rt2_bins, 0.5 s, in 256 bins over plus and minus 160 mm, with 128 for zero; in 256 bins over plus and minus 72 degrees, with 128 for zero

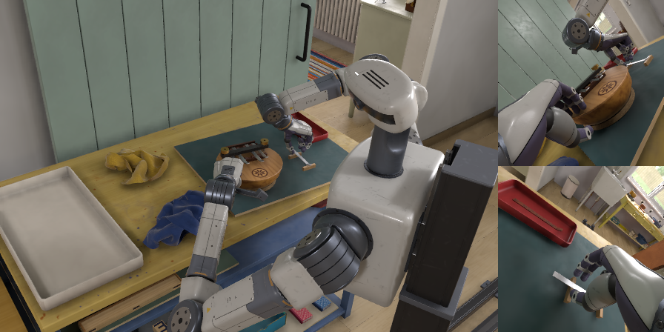R 426 -433 845, -5 -9 -99, -51 -85 10, 22, tips 15 28 124, 24 65 125, 6 65 126, -10 40 66, -21 39 59. L 476 -129 878, 24 -54 -81, -32 74 -59, 30, tips 15 -24 124, 21 -69 125, 4 -70 125, -12 -70 122, -27 -72 109. Base. Camera -140 915 1748, 40 -73 -56, -86 -51 4

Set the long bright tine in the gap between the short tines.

0 128 128 124 128 128 128 194 128 127 129 128 128 128 128 128 128 128 128 128 128 128 128 128 128 128 128 128 128 184 128 128 128 128 128 128 128 128 128 128 128 128 128 128 128 128 128 128
